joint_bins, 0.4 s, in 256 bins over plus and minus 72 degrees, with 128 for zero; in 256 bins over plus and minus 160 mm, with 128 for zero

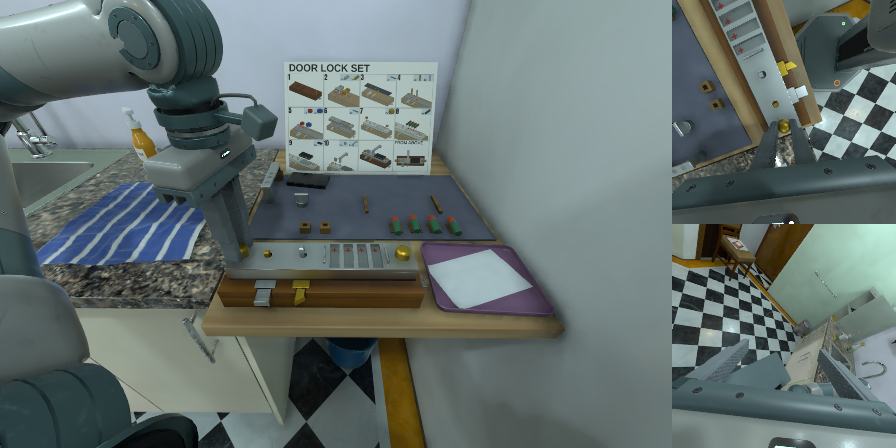R joints 147 -7 0 117 118 -75 36, -144 -1 443, -37 78 -51, 60 61 52, 128. L joints 130 62 -91 139 128 -97 -2, 336 280 79, 0 0 -100, -99 -14 0, 22. Torso joints 529. Base. Head 22 39. Camera 132 35 349, 72 30 -63, 38 -92 0

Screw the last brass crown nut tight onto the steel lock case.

128 128 128 128 128 128 128 255 118 128 140 128 128 123 47 22 128 128 128 128 128 128
